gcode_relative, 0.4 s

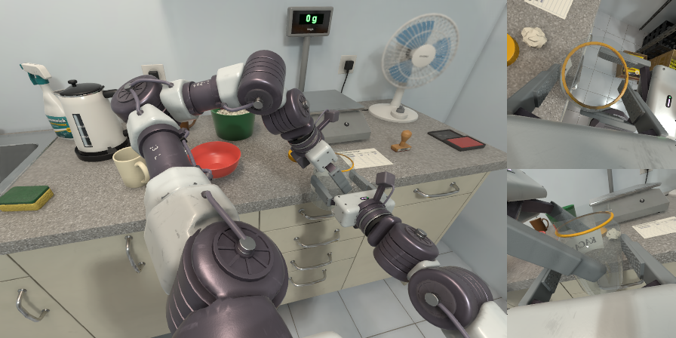R 369 485 78, 0 100 -7, 100 0 0, 93. L 365 493 87, 62 6 -79, 10 -100 0, 104. Camera 73 90 432, 18 79 -59, 97 -23 0

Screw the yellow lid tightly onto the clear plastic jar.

T1 G91 G1 X0.0 Y0.0 Z0.0 A0.0 B0.0 C0.0 S87.2
T2 G91 G1 X-43.5 Y-0.9 Z58.1 A-0.5 B0.4 C1.4 S104.0
